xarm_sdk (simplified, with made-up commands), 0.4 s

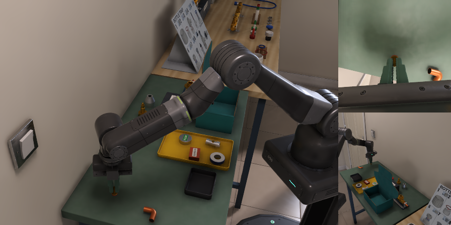R 742 -83 57, 0 0 -100, -97 26 0, 6. Base. Camera 902 676 887, -32 -75 -58, -93 37 4
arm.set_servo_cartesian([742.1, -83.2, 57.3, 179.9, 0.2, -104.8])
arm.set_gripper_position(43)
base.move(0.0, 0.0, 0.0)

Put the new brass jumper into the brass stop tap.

arm.set_servo_cartesian([708.7, -116.7, 123.8, 179.9, 0.1, -104.8])
arm.set_gripper_position(0)
base.move(0.1, 0.1, 0.0)
